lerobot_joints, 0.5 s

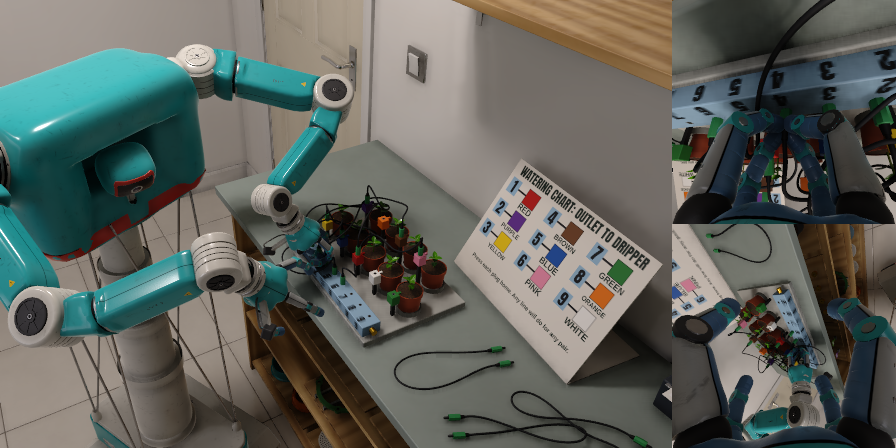R joints 60 23 -30 76 73 -81 -134, 562 -39 249, 13 63 -76, -99 6 -12, 100, tips 0 -57 124, 57 0 123, 0 57 123, -57 0 123. L joints 69 48 -98 119 44 -91 99, 401 267 67, 36 40 -84, -92 2 -38, 4, tips 0 9 119, 8 0 119, 0 -9 119, -10 0 119. Torso joints 527. Base. Camera 1094 -652 1003, -47 66 -59, 81 58 0
{"right_j1.pos": 59.6, "right_j2.pos": 22.9, "right_j3.pos": -29.5, "right_j4.pos": 76.4, "right_j5.pos": 73.5, "right_j6.pos": -81.4, "right_j7.pos": -133.6, "right_grip.pos": 79, "right_thumb_x.pos": 0.0, "right_thumb_y.pos": -57.0, "right_thumb_z.pos": 123.5, "right_index_x.pos": 56.6, "right_index_y.pos": 0.0, "right_index_z.pos": 123.4, "right_middle_x.pos": 0.0, "right_middle_y.pos": 56.6, "right_middle_z.pos": 123.4, "right_ring_x.pos": -56.6, "right_ring_y.pos": 0.0, "right_ring_z.pos": 123.4, "left_j1.pos": 69.2, "left_j2.pos": 48.1, "left_j3.pos": -97.8, "left_j4.pos": 118.5, "left_j5.pos": 44.2, "left_j6.pos": -91.3, "left_j7.pos": 98.7, "left_grip.pos": 3, "left_thumb_x.pos": 0.0, "left_thumb_y.pos": 8.7, "left_thumb_z.pos": 119.2, "left_index_x.pos": 8.1, "left_index_y.pos": 0.0, "left_index_z.pos": 119.1, "left_middle_x.pos": 0.0, "left_middle_y.pos": -8.8, "left_middle_z.pos": 119.0, "left_ring_x.pos": -10.2, "left_ring_y.pos": 0.0, "left_ring_z.pos": 118.7, "t1.pos": 527.0, "forward.pos": 0.0, "left.pos": 0.0, "turn_left.pos": 0.0}

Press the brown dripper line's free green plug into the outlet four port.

{"right_j1.pos": 59.6, "right_j2.pos": 22.9, "right_j3.pos": -29.5, "right_j4.pos": 76.4, "right_j5.pos": 73.5, "right_j6.pos": -81.4, "right_j7.pos": -133.5, "right_grip.pos": 80, "right_thumb_x.pos": 0.0, "right_thumb_y.pos": -57.1, "right_thumb_z.pos": 123.5, "right_index_x.pos": 56.9, "right_index_y.pos": 0.0, "right_index_z.pos": 123.4, "right_middle_x.pos": 0.0, "right_middle_y.pos": 56.9, "right_middle_z.pos": 123.4, "right_ring_x.pos": -56.9, "right_ring_y.pos": 0.0, "right_ring_z.pos": 123.4, "left_j1.pos": 69.5, "left_j2.pos": 48.5, "left_j3.pos": -97.4, "left_j4.pos": 118.9, "left_j5.pos": 45.1, "left_j6.pos": -91.3, "left_j7.pos": 98.2, "left_grip.pos": 0, "left_thumb_x.pos": 0.0, "left_thumb_y.pos": -5.0, "left_thumb_z.pos": 110.5, "left_index_x.pos": -12.6, "left_index_y.pos": 0.0, "left_index_z.pos": 104.0, "left_middle_x.pos": 0.0, "left_middle_y.pos": 12.2, "left_middle_z.pos": 103.8, "left_ring_x.pos": 12.3, "left_ring_y.pos": 0.0, "left_ring_z.pos": 104.0, "t1.pos": 526.7, "forward.pos": 0.1, "left.pos": 0.1, "turn_left.pos": 0.0}
